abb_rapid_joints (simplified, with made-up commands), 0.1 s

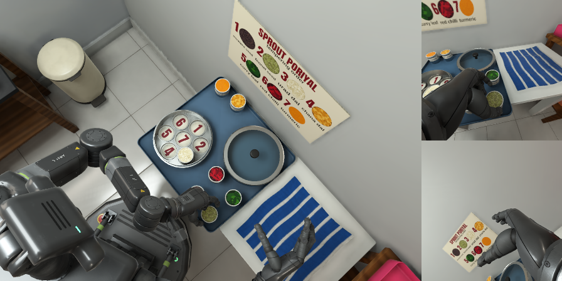R joints -29 22 54 143 94 -10 45, 374 -399 300, 82 56 13, 53 -82 23, 96, tips 15 -12 123, 21 106 124, 4 106 125, -13 107 122, -28 104 102. L joints 65 -5 -84 118 14 -89 99, 319 -227 91, -14 -51 -85, -96 26 0, 39, tips 15 -9 125, 15 -84 126, 6 -44 74, -10 -40 66, -22 -39 60. Torso joints 104. Camera 322 -226 1064, 21 10 -97, 46 -89 1
T_ROB_R: MoveAbsJ [-29.4,22.1,54.4,143.1,94.2,-10.4,44.9], v10, fine, tool0;
T_ROB_R: g_MoveTo 96.0;
T_ROB_R: Set_thumb [14.9,-12.0,123.1];
T_ROB_R: Set_index [21.1,105.6,124.2];
T_ROB_R: Set_middle [3.9,106.3,125.3];
T_ROB_R: Set_ring [-12.6,106.7,121.6];
T_ROB_R: Set_little [-28.1,104.3,102.2];
T_ROB_L: MoveAbsJ [65.2,-4.7,-83.8,118.0,14.1,-88.8,98.6], v10, fine, tool0;
T_ROB_L: g_MoveTo 39.4;
T_ROB_L: Set_thumb [14.7,-9.4,124.6];
T_ROB_L: Set_index [14.9,-84.0,125.7];
T_ROB_L: Set_middle [6.4,-43.6,74.0];
T_ROB_L: Set_ring [-10.1,-39.9,66.0];
T_ROB_L: Set_little [-21.6,-38.6,59.6];
Set_torso [104.1];

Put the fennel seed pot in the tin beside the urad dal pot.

T_ROB_R: MoveAbsJ [-29.4,22.0,54.3,143.1,94.3,-10.5,44.8], v10, fine, tool0;
T_ROB_L: MoveAbsJ [65.7,-3.4,-86.8,117.0,12.9,-86.0,101.2], v150, fine, tool0;
T_ROB_L: g_MoveTo 43.9;
T_ROB_L: Set_thumb [14.7,-6.4,124.6];
T_ROB_L: Set_index [14.9,-87.9,125.7];
T_ROB_L: Set_middle [6.4,-43.2,73.6];
T_ROB_L: Set_ring [-10.1,-39.8,65.9];
T_ROB_L: Set_little [-21.3,-38.6,59.7];
